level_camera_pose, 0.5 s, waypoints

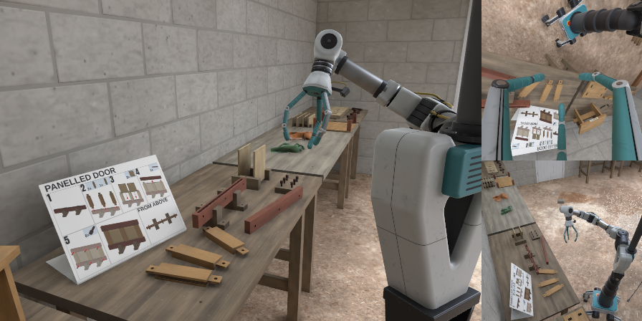R 182 238 1019, -25 90 -35, -49 -43 -76, 83, tips 0 -48 200, 42 24 199, -42 24 199. Base. Camera 1439, 0 28 96, 100 0 0
R546560505475590465451457424083t500500500i500500500m500500500 B500500500

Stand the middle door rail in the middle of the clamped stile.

R499544481492597476468474409083
